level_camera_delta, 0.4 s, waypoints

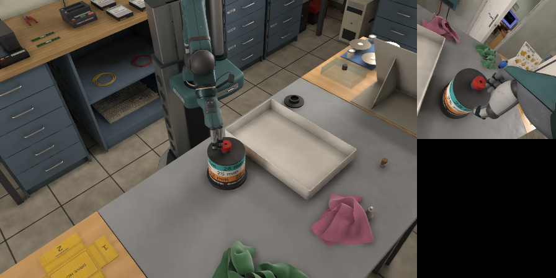R -28 782 774, 0 100 -1, 12 -1 -99, 49, tips 15 16 125, 20 81 125, 4 78 125. Base. Camera 930, -5 71 70, 100 7 0

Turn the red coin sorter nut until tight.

R517500526500495500496t500500500i501492499m500500500 B500500500
